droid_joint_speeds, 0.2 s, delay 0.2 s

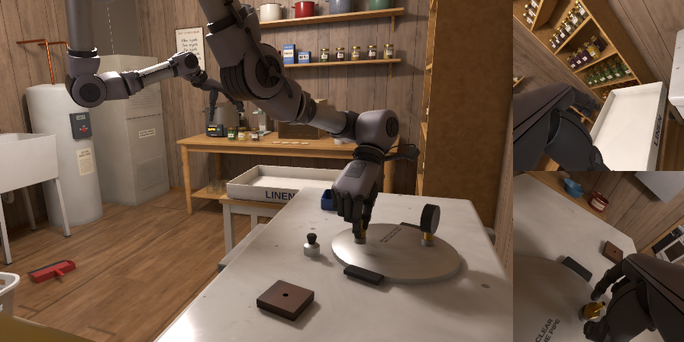R joints 20 2 51 -6 -107 168, 372 -339 910, 0 0 -100, -98 -19 0, 16, tips 14 25 124, 22 67 125, 5 43 67, -12 41 60, -27 39 54. L joints -6 19 115 22 -58 -7, 487 327 1105, 22 1 -98, -95 24 -21, 96, tips 15 12 123, 26 -105 124, 5 -106 125, -16 -106 122, -40 -102 103. Torso joints 715. Base. Camera -211 -767 1210, 58 78 -24, 79 -61 -3

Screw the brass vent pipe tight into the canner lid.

[-0.50, -0.23, 0.50, -1.18, 0.56, -1.67, 0.83, 0.000, 0.000, 0.000, 0.000, 0.000, 0.000, 0.000, 0.003, 0.005, 0.000, 0.001, 0.006, 0.000, 0.000, 0.000, 0.00, 0.00, 0.00, 0.00, 0.00, 0.00, 0.00, 0.000, 0.000, 0.000, 0.000, 0.000, 0.000, 0.000, 0.000, 0.000, 0.000, 0.000, 0.000, 0.000, 0.000, 0.000, 0.000, 0.000, 0.000, 0.00]
